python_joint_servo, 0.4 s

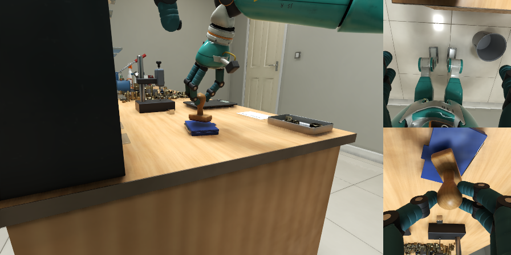R joints 88 71 -43 93 -108 80 120, 655 -288 92, 41 7 -91, -18 98 0, 22, tips 0 -19 145, 12 20 146, -12 20 146. L joints 129 37 -60 109 -72 103 14, 371 -31 210, 0 0 -100, 0 -100 0, 126, tips 0 75 145, 12 -74 147, -12 -74 147. Torso joints 338. Camera 175 -39 156, 88 -40 -27, -41 -91 0
right.servo_j([1.533, 1.239, -0.744, 1.622, -1.890, 1.402, 2.088])
right.gripper.move(0.022)
right.move_thumb(0.000, -0.019, 0.145)
right.move_index(0.012, 0.020, 0.146)
right.move_middle(-0.012, 0.020, 0.146)
left.servo_j([2.256, 0.654, -1.051, 1.897, -1.261, 1.797, 0.237])
left.gripper.move(0.126)
left.move_thumb(0.000, 0.075, 0.145)
left.move_index(0.012, -0.074, 0.147)
left.move_middle(-0.012, -0.074, 0.147)
torso.move(0.338)

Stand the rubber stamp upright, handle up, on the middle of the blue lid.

right.servo_j([1.508, 1.237, -0.748, 1.630, -1.907, 1.377, 2.095])
right.gripper.move(0.007)
right.move_thumb(0.000, -0.005, 0.140)
right.move_index(0.012, 0.008, 0.143)
right.move_middle(-0.012, 0.008, 0.142)
